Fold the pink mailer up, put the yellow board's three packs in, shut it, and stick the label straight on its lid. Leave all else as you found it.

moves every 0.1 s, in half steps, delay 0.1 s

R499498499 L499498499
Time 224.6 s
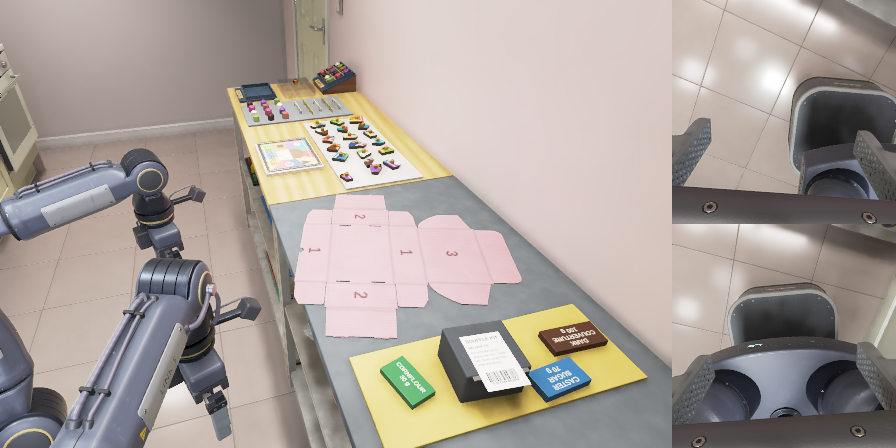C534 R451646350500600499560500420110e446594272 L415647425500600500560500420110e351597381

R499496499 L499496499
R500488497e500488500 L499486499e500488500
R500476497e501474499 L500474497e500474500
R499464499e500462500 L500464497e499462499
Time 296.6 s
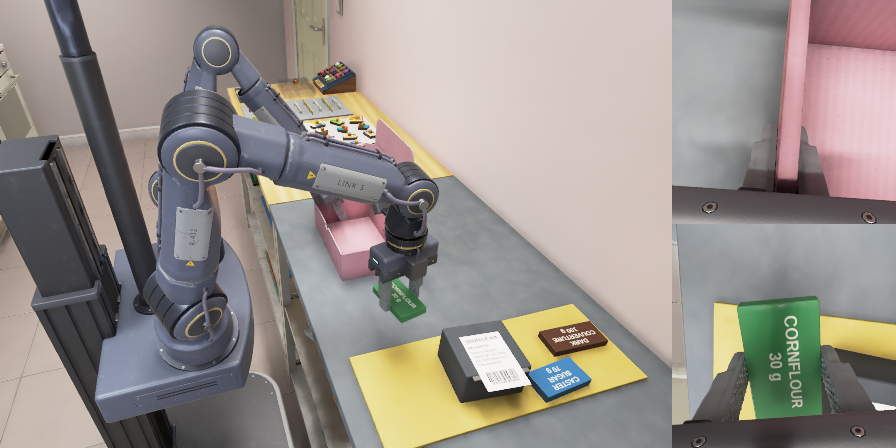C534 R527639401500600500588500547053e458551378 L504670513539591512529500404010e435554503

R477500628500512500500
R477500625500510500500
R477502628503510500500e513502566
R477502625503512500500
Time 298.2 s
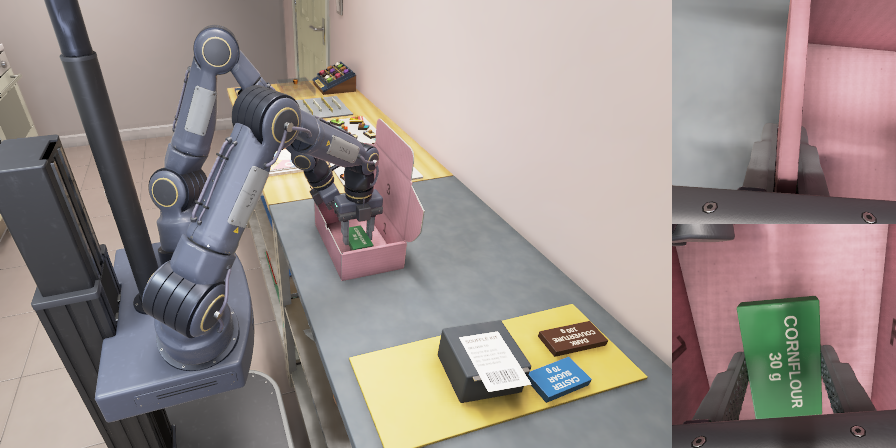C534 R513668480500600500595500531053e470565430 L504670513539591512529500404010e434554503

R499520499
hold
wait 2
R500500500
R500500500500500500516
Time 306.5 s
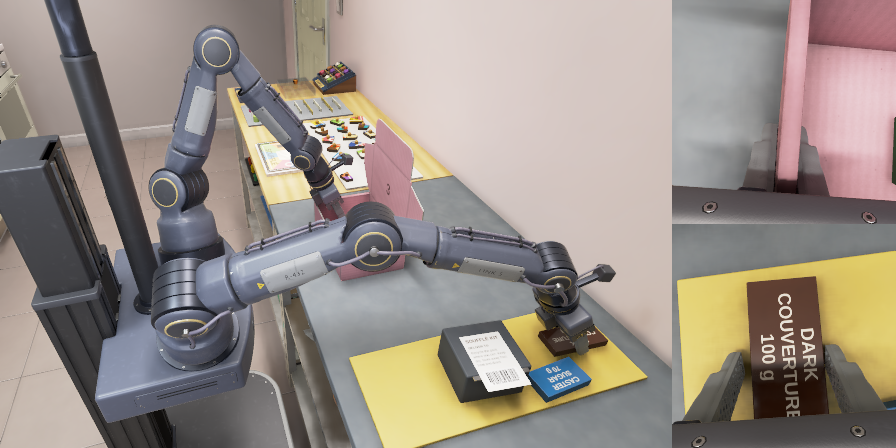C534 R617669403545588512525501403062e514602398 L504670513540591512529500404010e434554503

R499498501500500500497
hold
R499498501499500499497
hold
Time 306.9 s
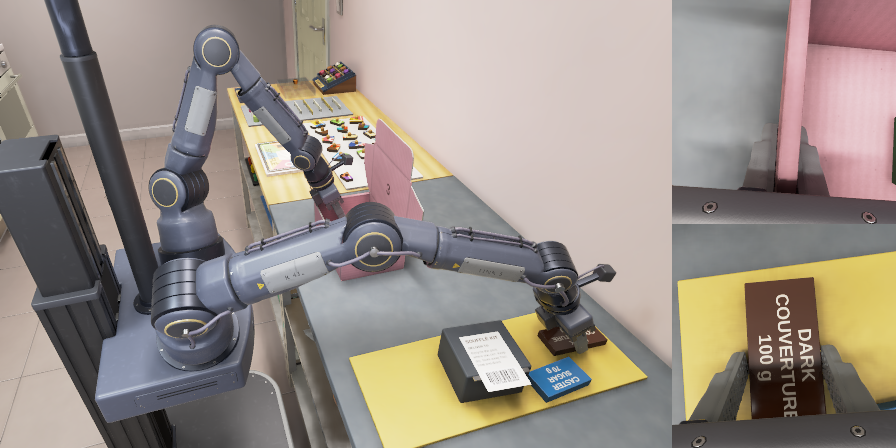C534 R617669403545588512525501403056e514602397 L504670513540591512529500404010e434554503

R499498501500500500497
hold
hold
hold
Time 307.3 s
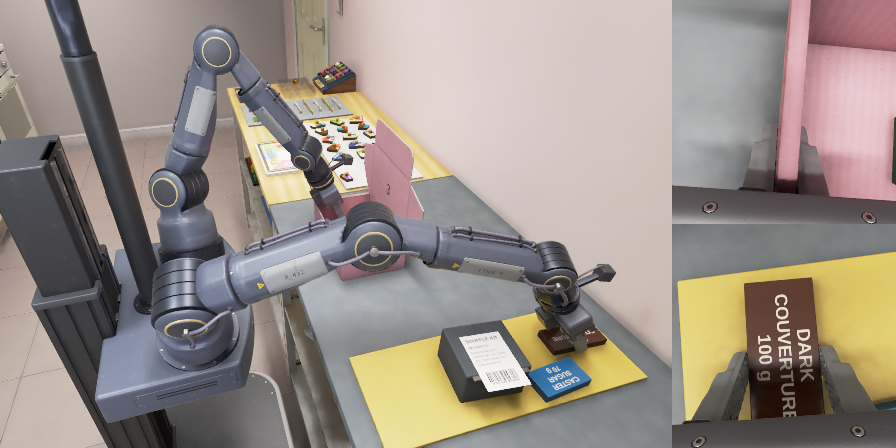C534 R617669403546588512525501403053e514602398 L504670513540591512529500404010e434554503

R496472501
R490440501
R480406502
R467386502499498501500
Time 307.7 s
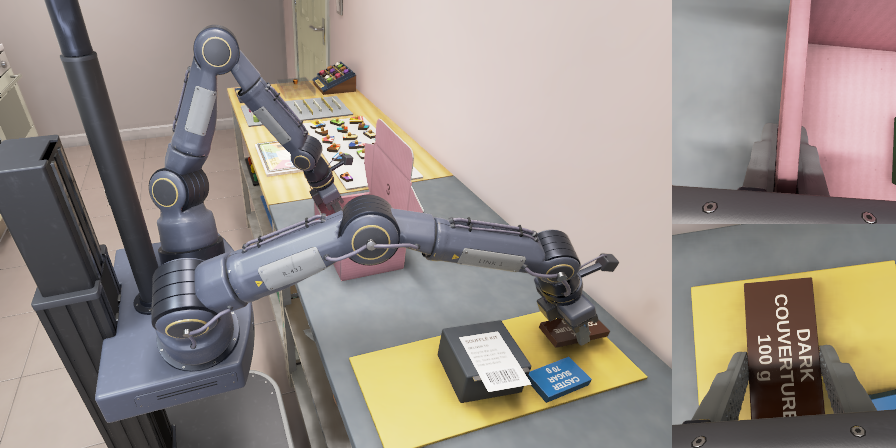C534 R616661403546588512525501403053e512599397 L504670513539591512529500404010e434554503

R441390509500488500500e447408504
R417412518500476500500e429394496
R394446528500462500500
R380478537499450501500
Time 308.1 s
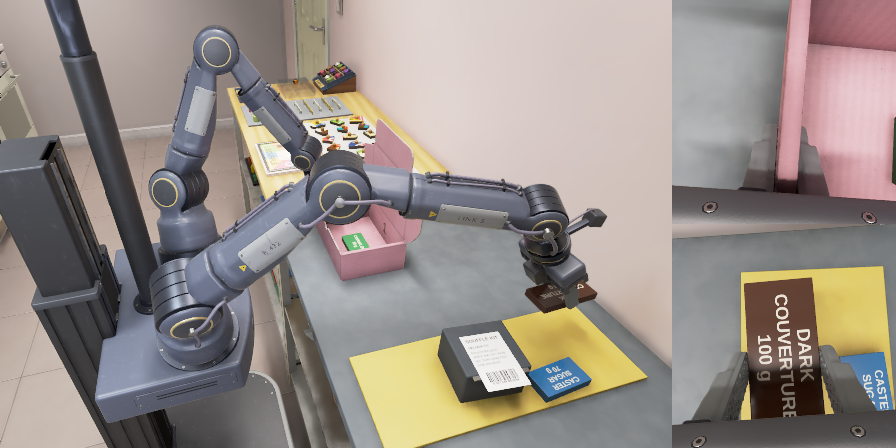C534 R602640406544588518537500407053e501579397 L504670513539591512529500404010e434554503

R373494541499444501500
R370498543500440500500
R370498540500442500500
R369498539500442500500
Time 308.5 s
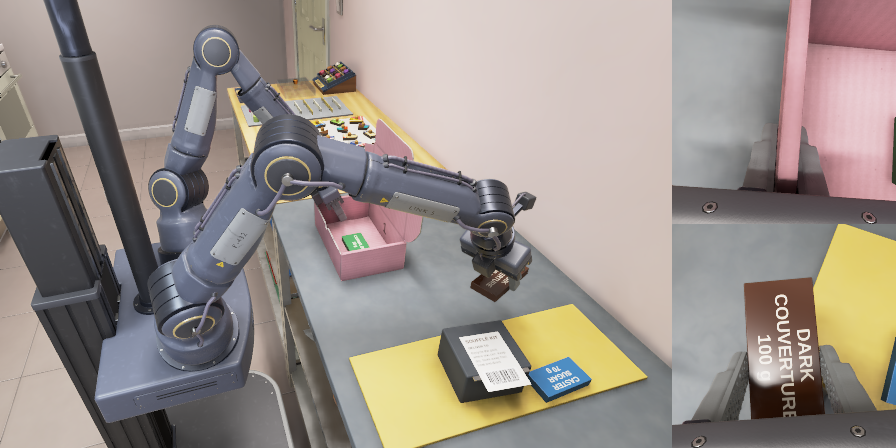C534 R574638414533588534572500430053e484562388 L504670513539591512529500404010e435554503

R372500539499444501500
R372502539499444501500
R373500546500442500500
R379500557501442501500
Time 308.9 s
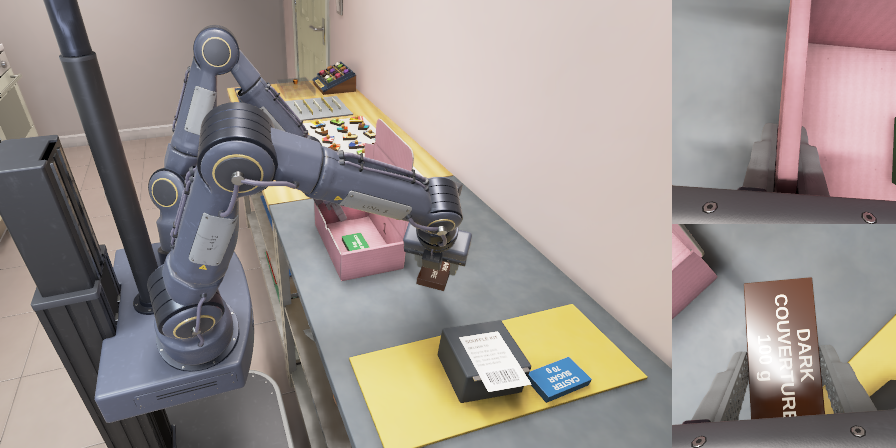C534 R546638422517588544594499466053e469555378 L504670513539591512529500404010e435554503

R398502577500442503500
R418504597499444501500
R437506612500454500500e523502541
R453506619500464500500
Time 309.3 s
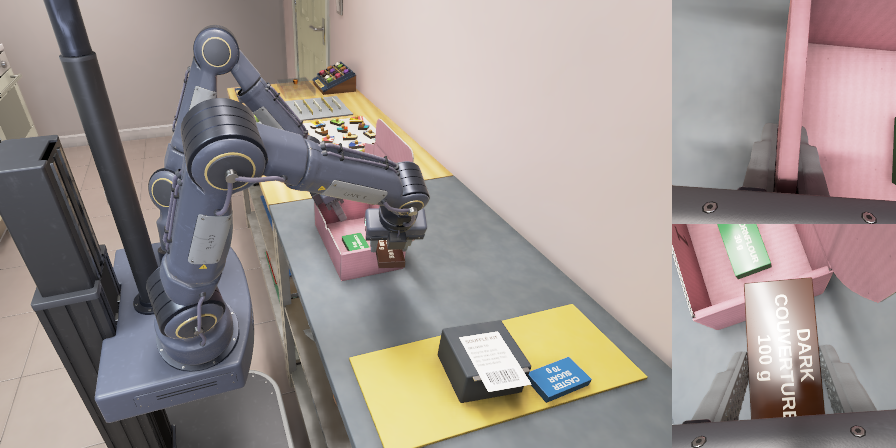C534 R525639440496588547600500508053e465553377 L504670513539591512529500404010e435554503

R460504624500468500500
R463506621500474500500
R463514621500484500500
R468528611
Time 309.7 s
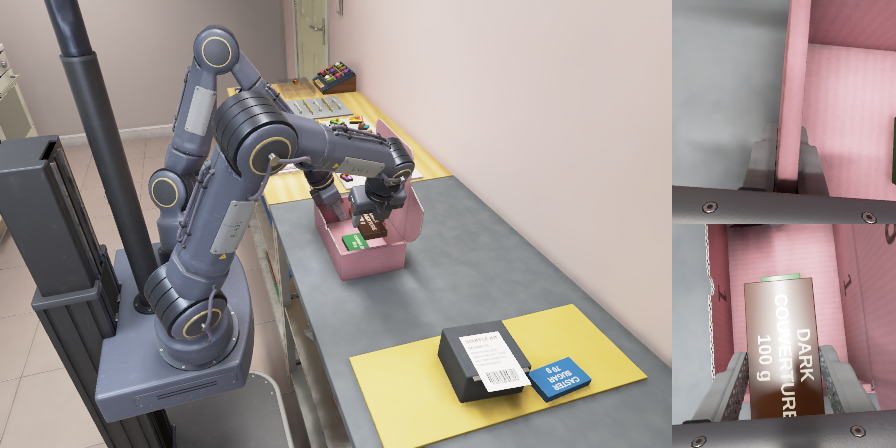C534 R517641467486588545595500530053e472555390 L504670513539591512529500404010e435554503

R480560568
R493588528
R500590503e534526526
R499574499e529524520
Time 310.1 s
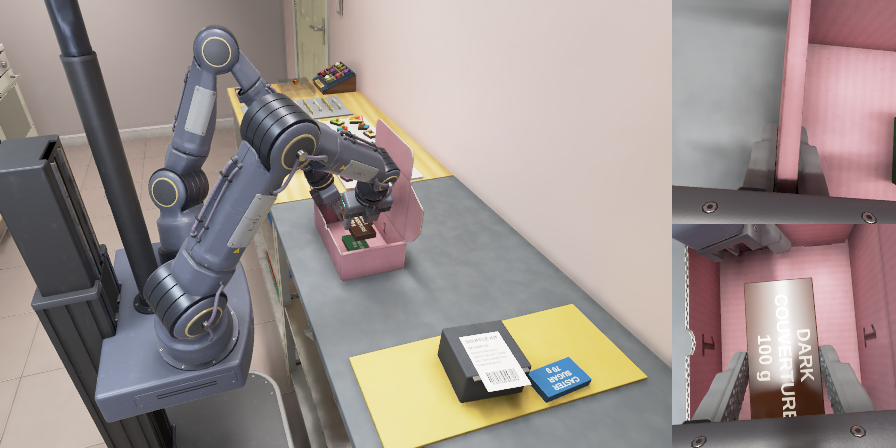C534 R513656480485588544595500531053e479560402 L504670513539591512529500404010e434554503

R500554497e523520514
R499536499
R500516500
hold
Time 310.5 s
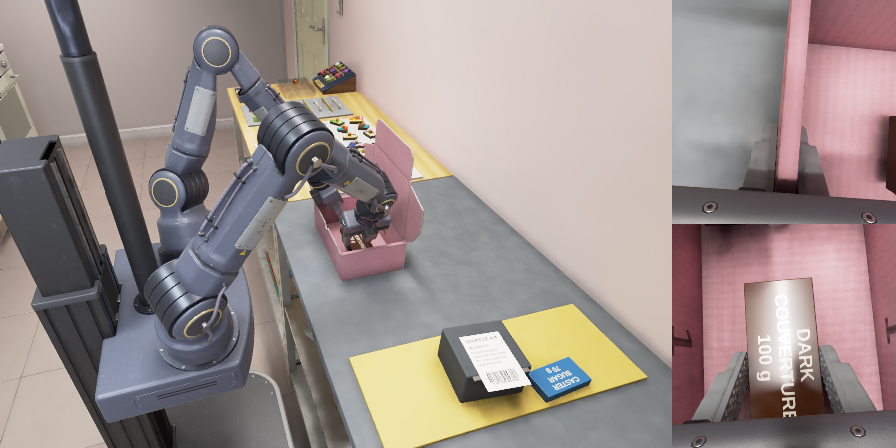C534 R513666480486588545595500531053e484564406 L504670513539591512529500404010e434554503

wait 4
R499500499
hold
hold
hold
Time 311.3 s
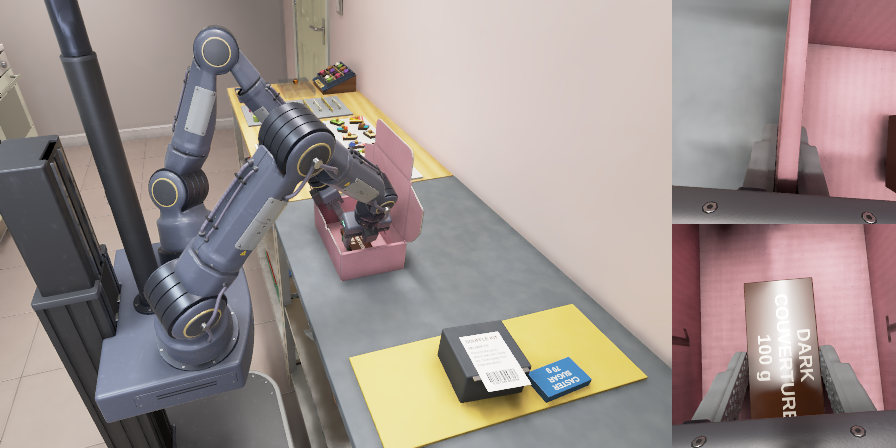C534 R513667480486588545595500531053e485565406 L504670513539591512529500404010e434554503

R499500501500500500490
R499502501500500500516
hold
hold
hold
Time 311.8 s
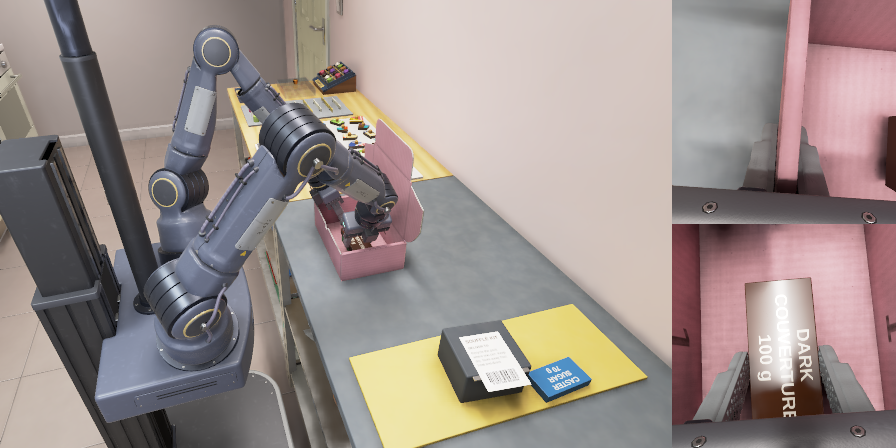C534 R513667480485588545595500531052e485565406 L504670513539591512529500404010e434554503

hold
hold
R499494499
R499464499
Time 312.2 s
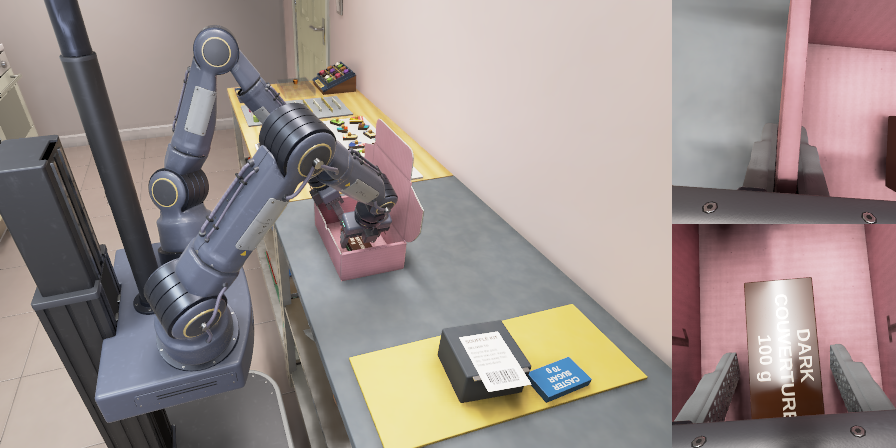C534 R513667480486588545595500531069e485565406 L504670513539591512529500404010e434554503

R499430499
R502398496
R504390483
R513408448
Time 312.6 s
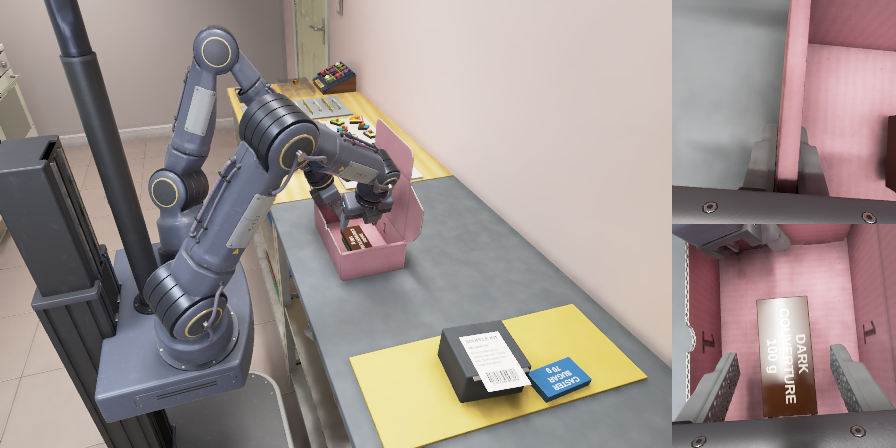C534 R513650479486588545595500531069e479560402 L504670513539591512529500404010e434554503

R522438413500504500500
R530470393499516501500
R535492380496530504500
R543502379493540504500e464488454
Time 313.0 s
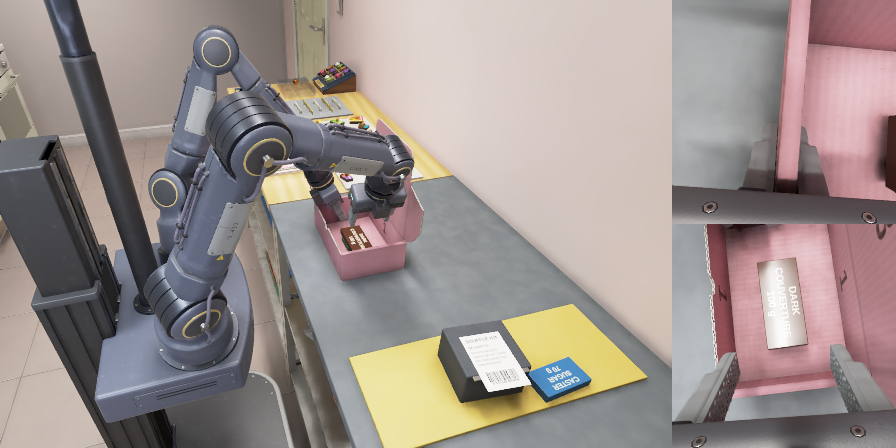C534 R519638459489588545597500522069e471555388 L504670513539591512529500404010e434554503

R548502382493546504500e468490464
R563504390493548504500
R577506400493548504500
R588508406493548504500
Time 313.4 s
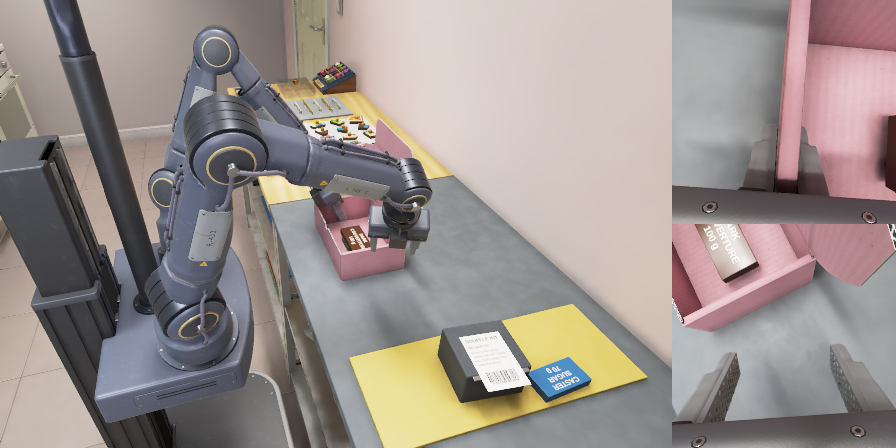C534 R531639433502591542599504487069e465553380 L504670513539591512529500404010e435554503

R590508409491548502500
R593510412491548502500
R595508411493548501500
R593508412494546502500
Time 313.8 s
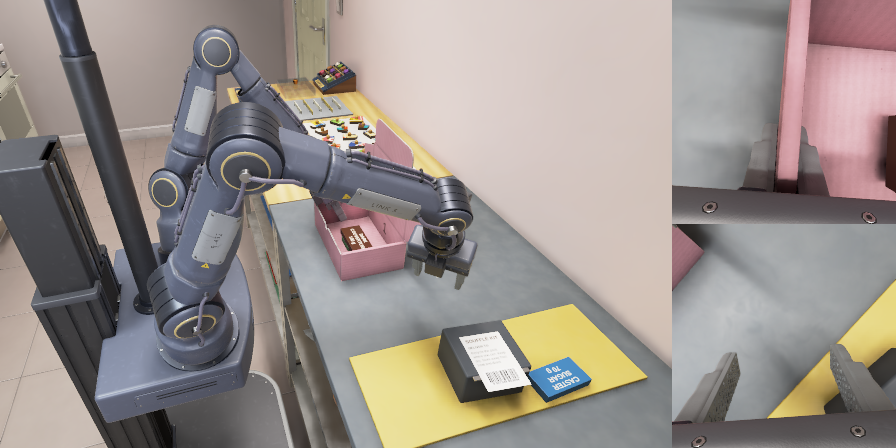C534 R552641413514593534588505452069e471556380 L504670513539591512529500404010e435554503

R595508408494548502500
R592508411491548502500e560536522
R592506411491548502500e564544521
R592506413493546501500e567556513
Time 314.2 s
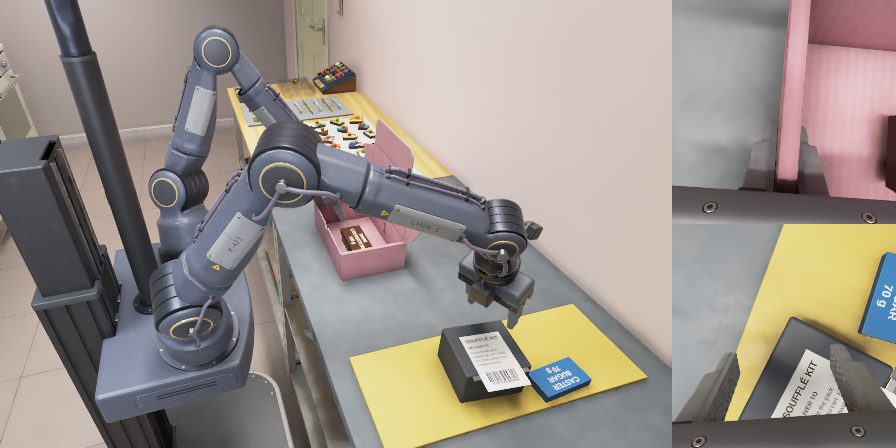C534 R573643393522595523565503424069e484563384 L504670513540591512529500404010e434554503

R586508416493544501500
R565506437496534501500
R541502461497522500500
R518498481
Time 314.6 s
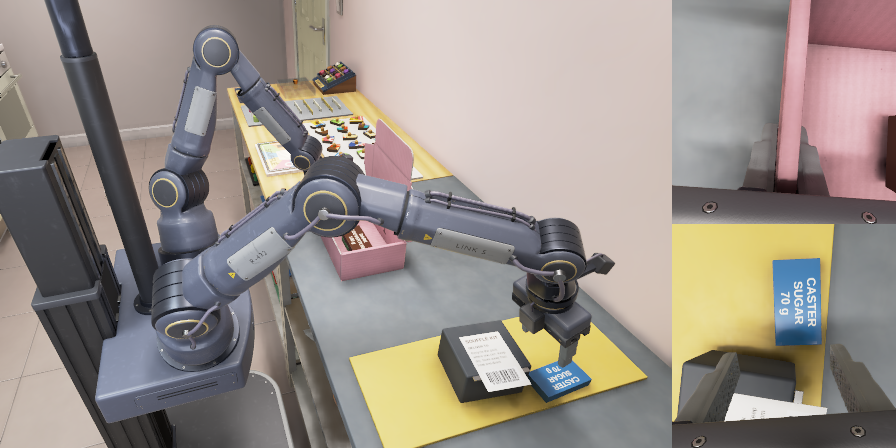C534 R589645376525596512540501408069e498575385 L504670513540591512529500404010e434554503

R503498497499502499500
hold
hold
hold
hold
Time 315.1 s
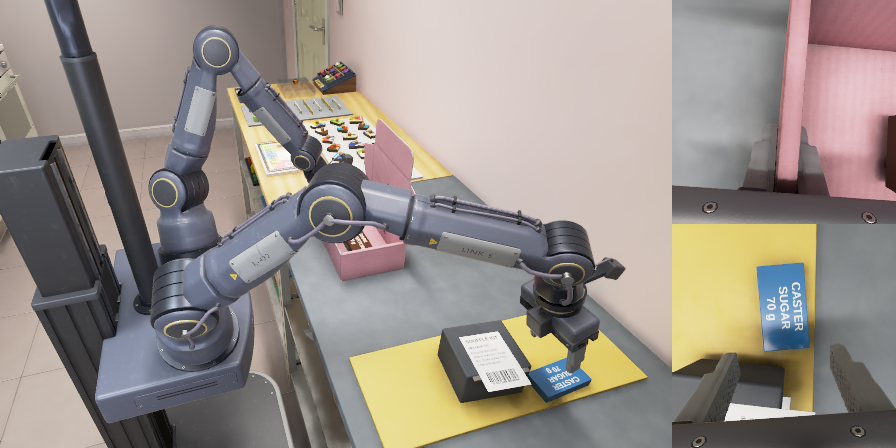C534 R591645375526596511537500407069e500578385 L504670513540591512529500404010e434554503

R500496503
hold
hold
hold
R518530511499500501497
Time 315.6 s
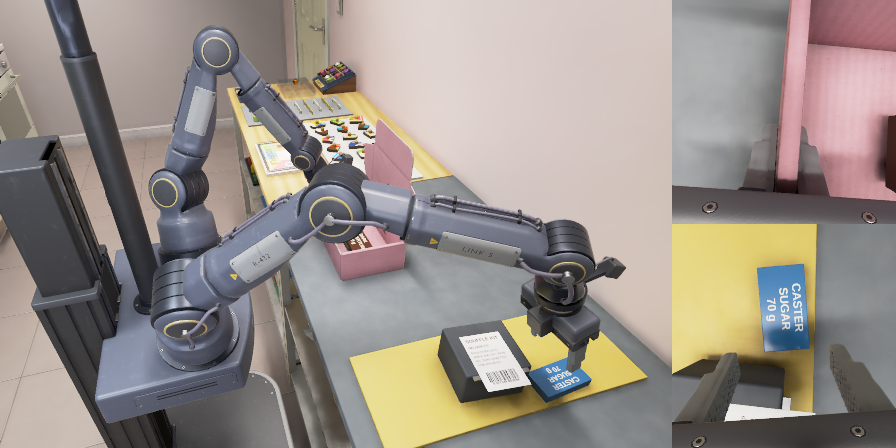C534 R591645375526596511537500407069e500578385 L504670513540591512529500404010e434554503

R536564519
R537580518500500503500
R530578513
R521570511
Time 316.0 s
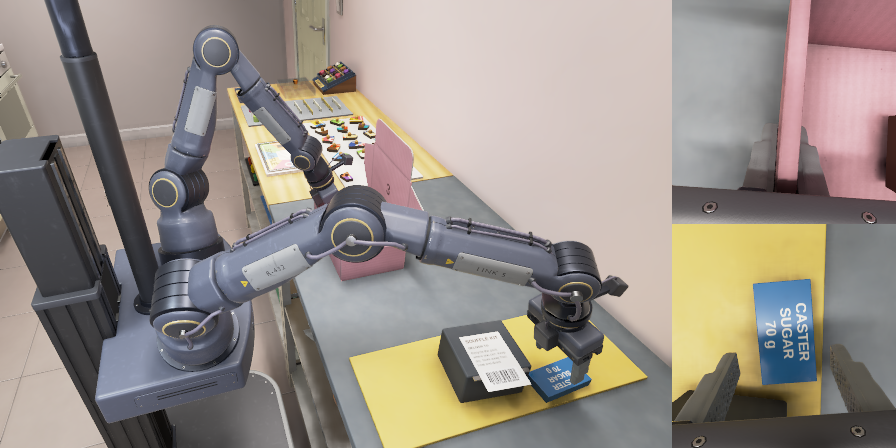C534 R598658378523597510537501407067e507588386 L504670513540591512529500404010e434554503

R512556508
R507534505
R503518503
hold
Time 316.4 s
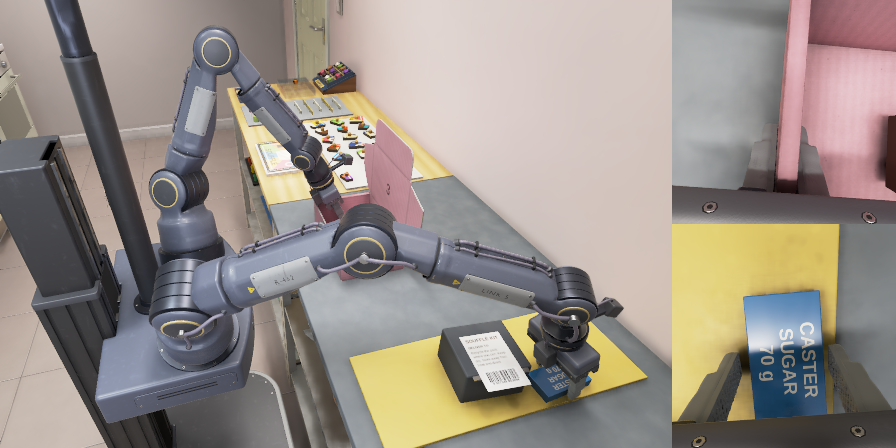C534 R601670379524597510537501407066e511596386 L504670513540591512529500404010e434554503

hold
R499498501500500500497
R499498501
hold
hold
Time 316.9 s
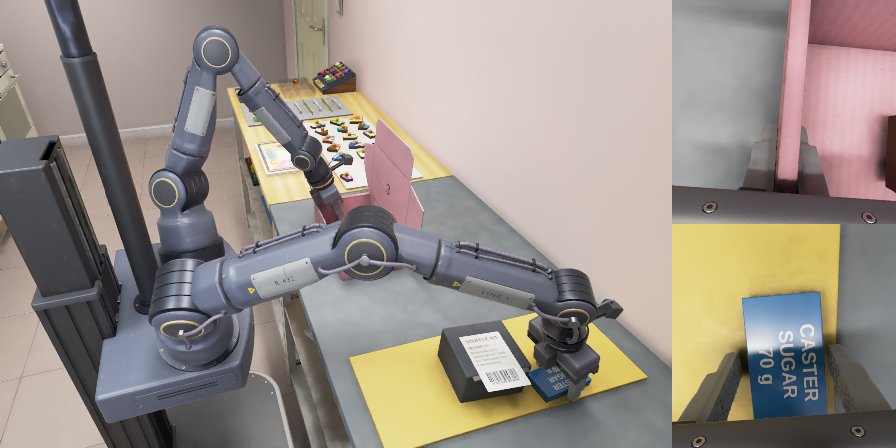C534 R601670379524597511537501407066e511596386 L504670513540591512529500404010e434554503

hold
R499498501499500499497
hold
R499498501500500500497
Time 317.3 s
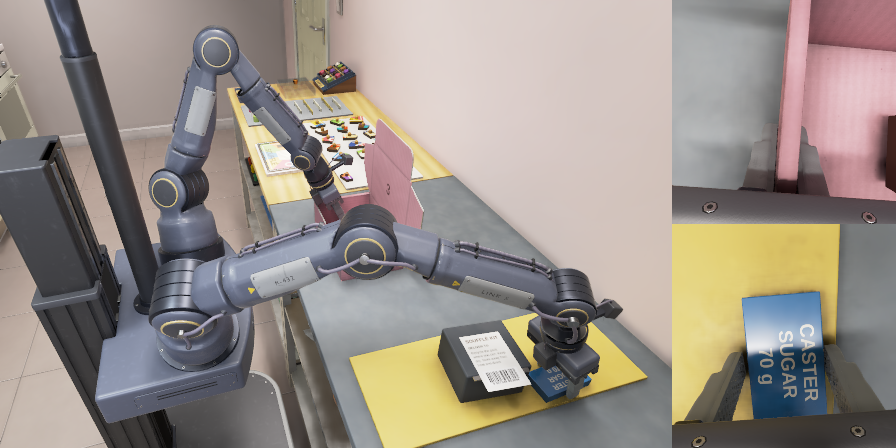C534 R601670379524596510537500407060e511596386 L504670513540591512529500404010e434554503

hold
R499498501500500500497
hold
R497498503500500500497
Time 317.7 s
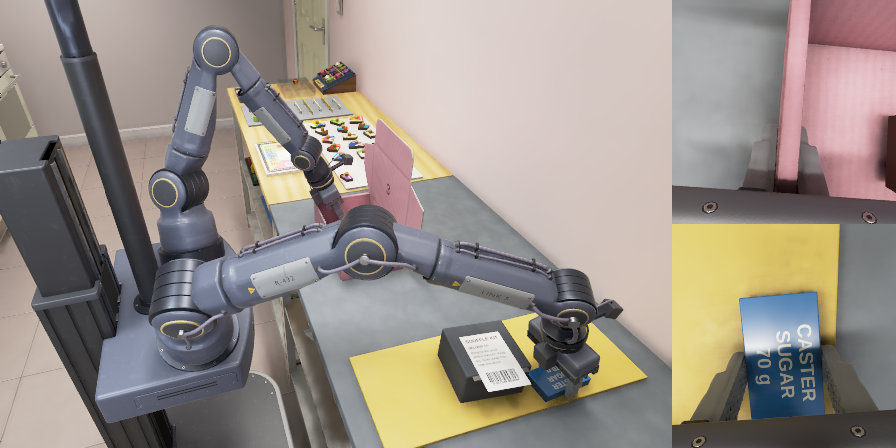C534 R601670379524597510537501407055e511596386 L504670513540591512529500404010e434554503

hold
hold
R499498501
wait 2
R496470501
R493438501
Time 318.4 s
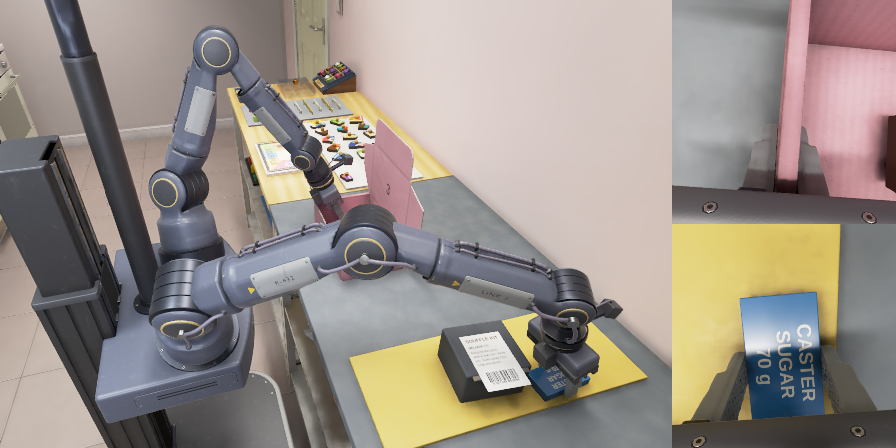C534 R601670379524597510537501407054e511596386 L504670513540591512529500404010e434554503

R486402505
R474386510500498500500
R452394524500490500500
R428416540499478501500e435410517
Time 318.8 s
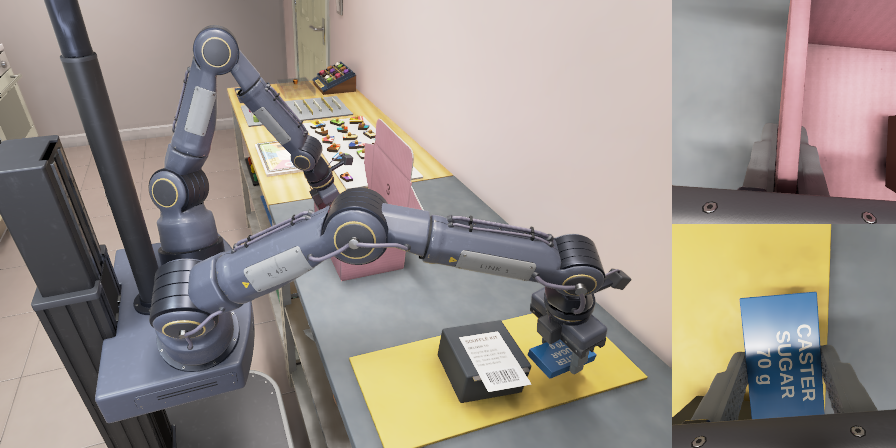C534 R598651380524596511538501407054e506587386 L504670513539591512529500404010e434554503

R409446560500464500500e423406515
R397480570500454500500
R392496574499448501500
R391498576499448501500
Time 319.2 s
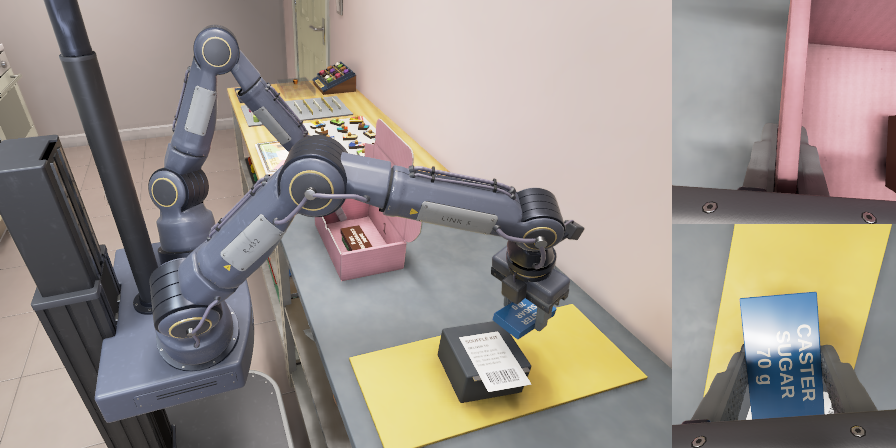C534 R579639391521596516560500420054e490567388 L504670513539591512529500404010e435554503

R389498577500448500500
R388498575500448500500
R389498574500448503500
R389498577500446503500
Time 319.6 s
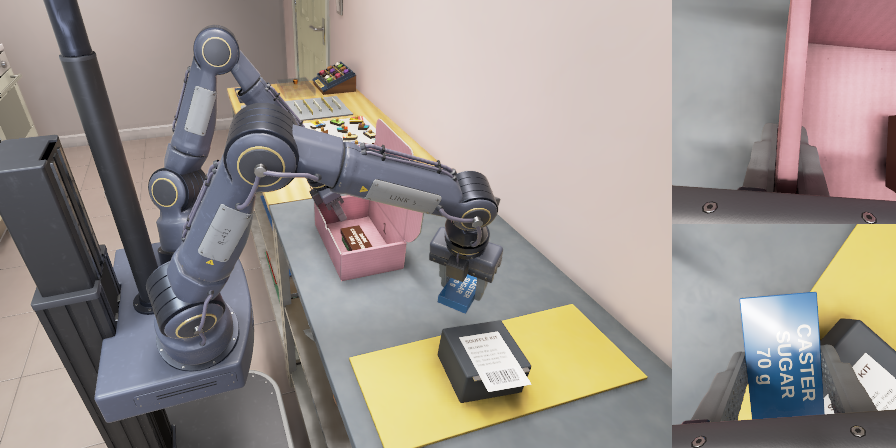C534 R556639407514596522586499449054e474556385 L504670513539591512529500404010e435554503

R397500580500448500500
R407500588500450500500
R423502600500450500500
R438502611501450501500
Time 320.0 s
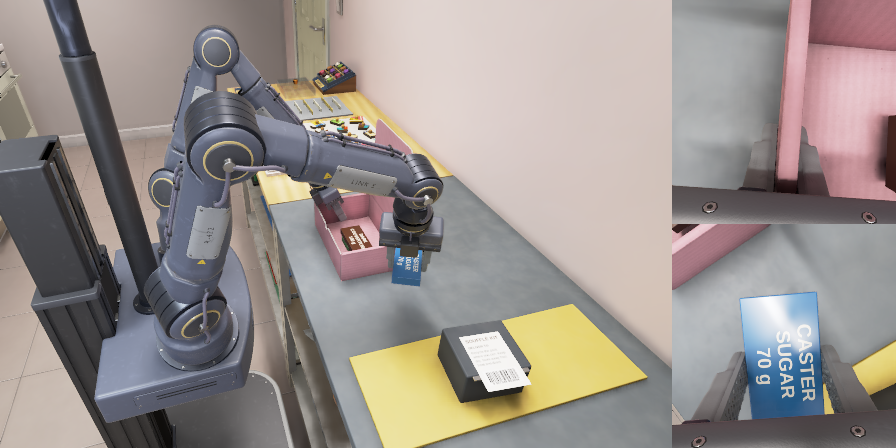C534 R533639425504597526599499487054e464552381 L504670513539591512529500404010e435554503

R447504622500456503500e518504551
R460504621500468500500e520506562
R461506625500472500500
R463506621500476500500
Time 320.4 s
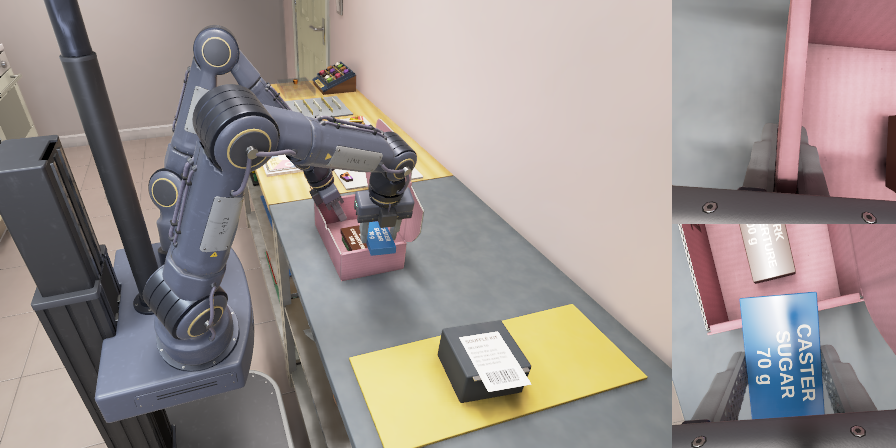C534 R521640450495597526598500519054e467553391 L504670513539591512529500404010e434554503

R466514621500486500500
R469528613
R479560570
R493584525503500500500
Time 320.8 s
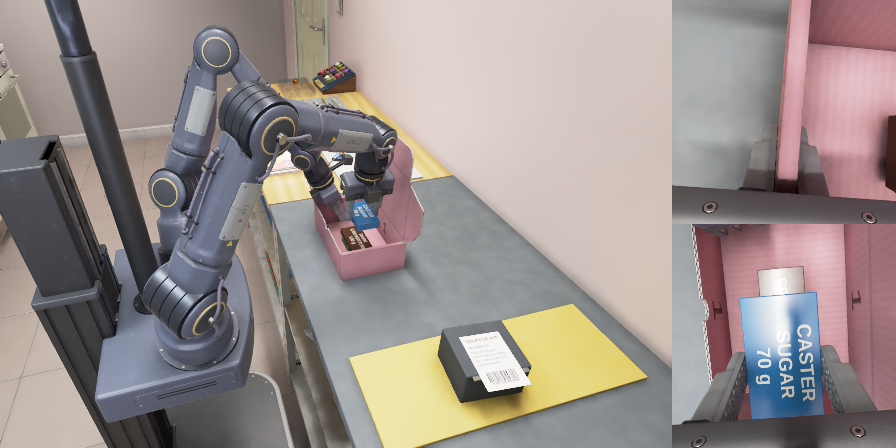C534 R514644476492597524595500530054e472557407 L504670513539591512529500404010e434554503

R500578503
R500556497
R499534499
R499520499
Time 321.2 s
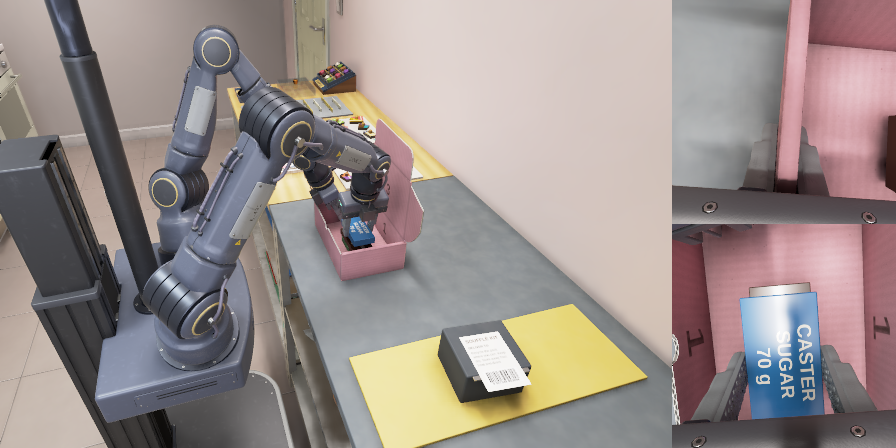C534 R513660480492596525595500531054e477561413 L504670513539591512529500404010e434554503

hold
R500502500
hold
hold
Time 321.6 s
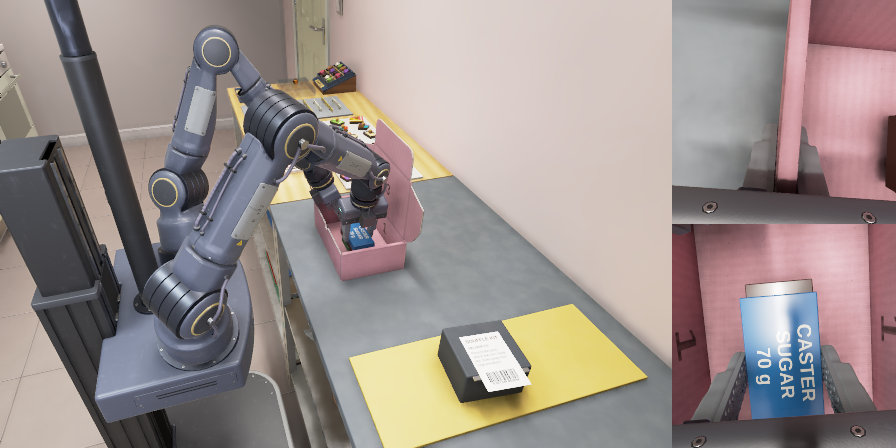C534 R513663480492596525595500530054e478562414 L504670513539591512529500404010e434554503

hold
hold
R499500499
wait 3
R499500499500500500490
R499502499500500500516
R499502501
hold
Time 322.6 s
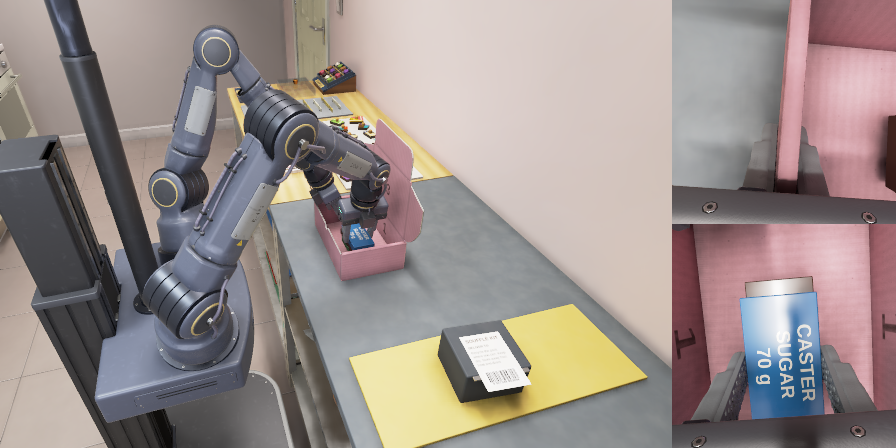C534 R513663479492596525595500530053e478562414 L504670513539591512529500404010e434554503

hold
hold
hold
R500494500e491496505
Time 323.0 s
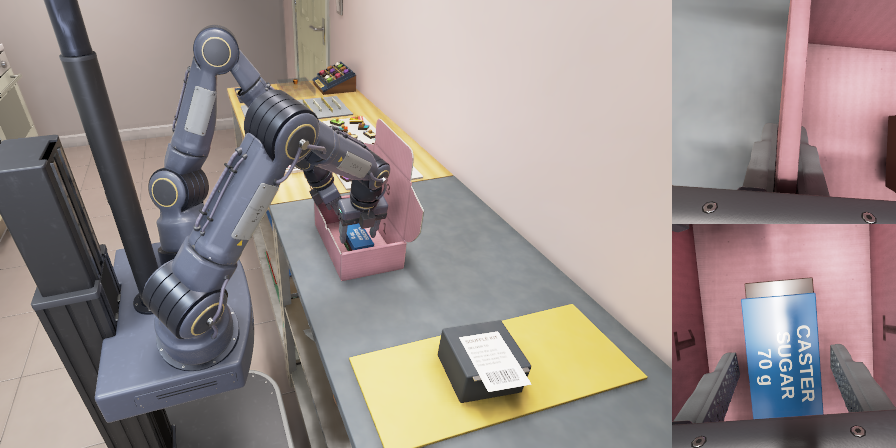C534 R513664480492596525595500530070e479562414 L504670513539591512529500404010e434554503

R499466499e482488495
R500430497
R502402487
R509396471500500500490
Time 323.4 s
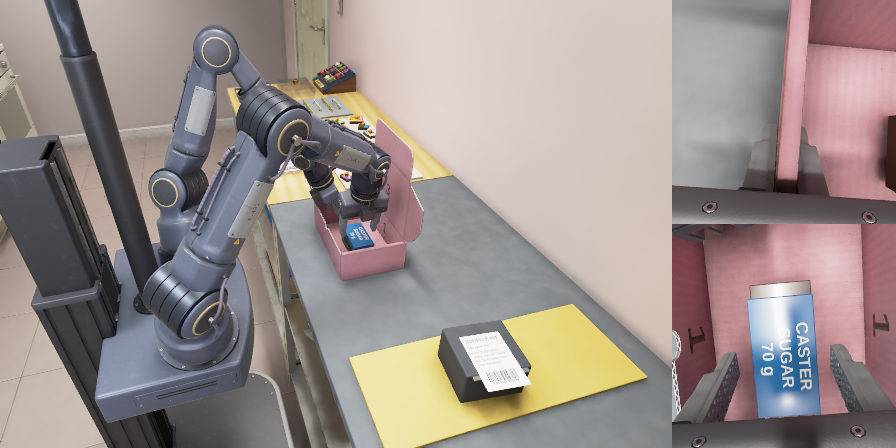C534 R513656479492596525595500530070e475560412 L504670513539591512529500404010e434554503

R522420435508500503500
R533456404518500505500
R536476387525500507500 L500522506503500492500
R536484387528500510500
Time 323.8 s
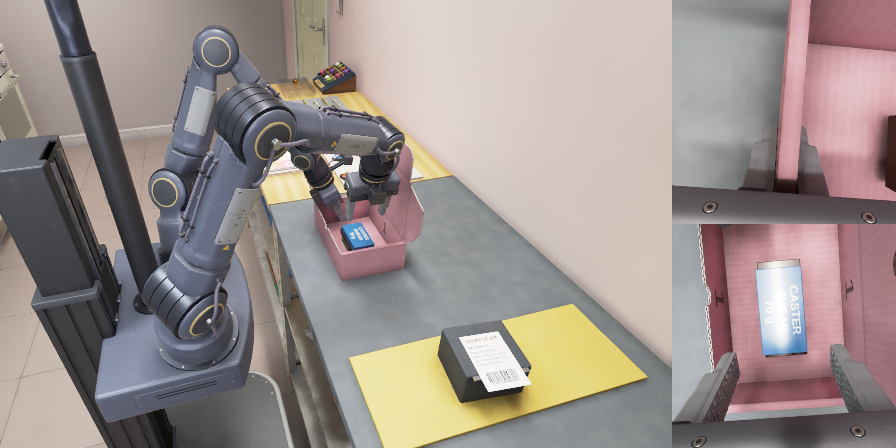C534 R517639466490594532595499530069e471555396 L504670513539591512529500404010e434554503

R538486386528500510500
R542486391528500510500
R562490410529500509500e530520471
R587494439529500509500
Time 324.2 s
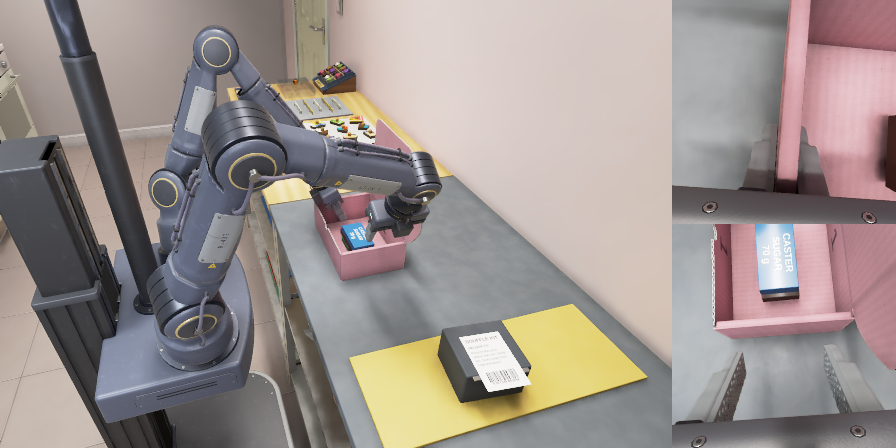C534 R526635441484584551595500530060e471556379 L504670513540591512529500404010e434554503

R606500481529498509500
R615506518526498509500
R605508549522500507500
R585508569515502505500
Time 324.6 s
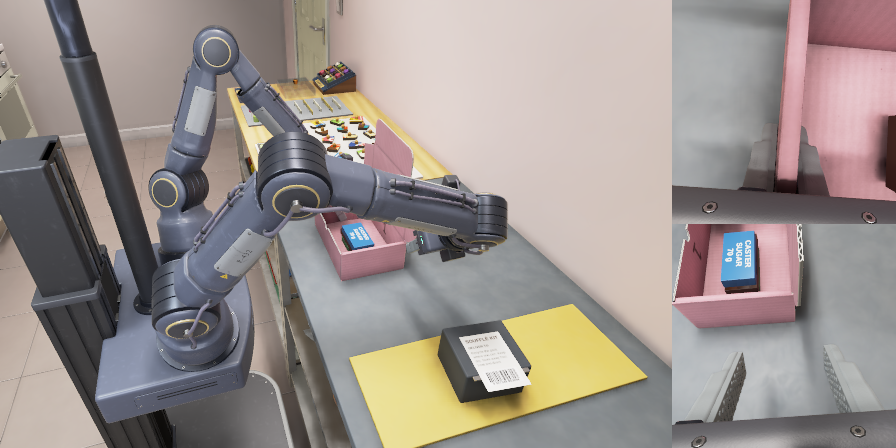C534 R548635435478570568595500531060e489567380 L504670513540591512529500404010e434554503

R536504580507502502500
R497500581
R484498551
hold
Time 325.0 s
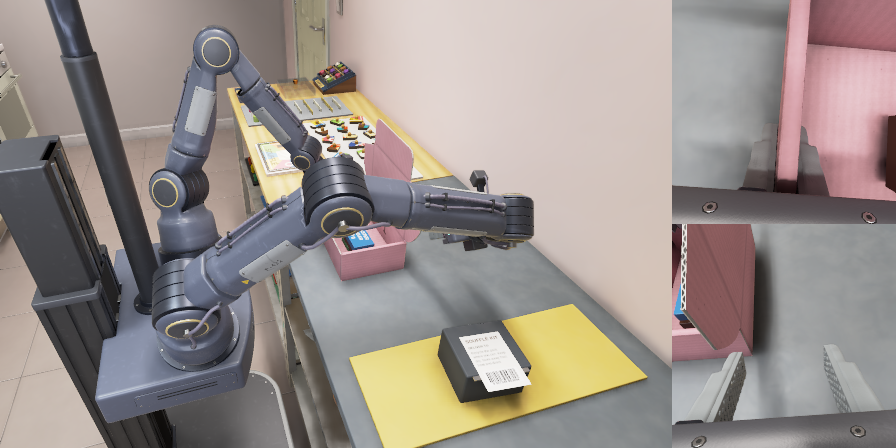C534 R558636450477564573595500530060e499577387 L504670513540591512529500404010e434554503

R498498504
hold
hold
R497500503
R484500500 L498522504502500493490
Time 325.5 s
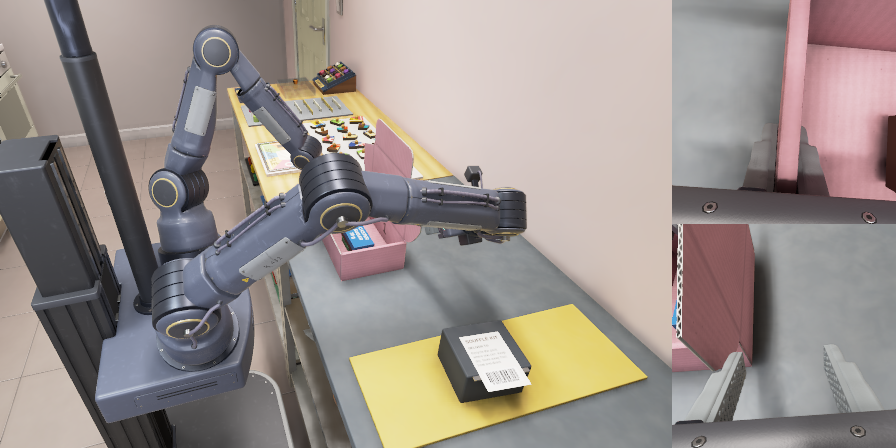C534 R558636452477564573595500530060e499576388 L504670513540591512529500404010e434554503

R465500496
R452498497
R452498500e469468493
R453498507
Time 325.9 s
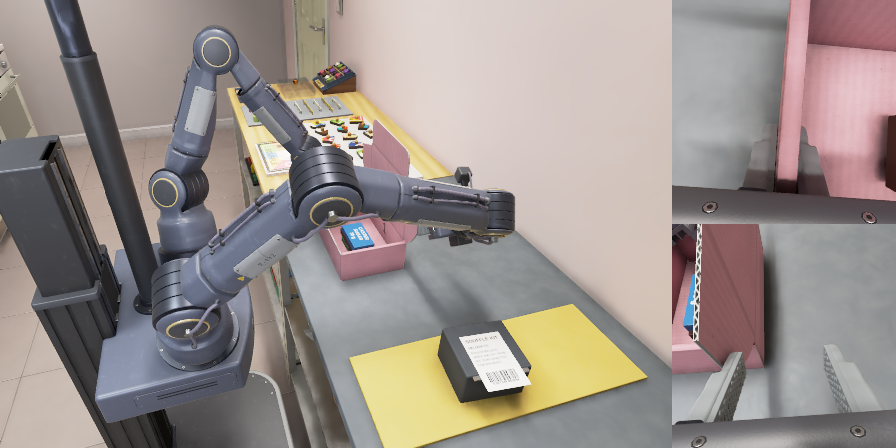C534 R552636452477564573595500530060e495572386 L504670513540591512529500404010e434554503

R454498517
R454500527 L500522506
R460500536
R466498543
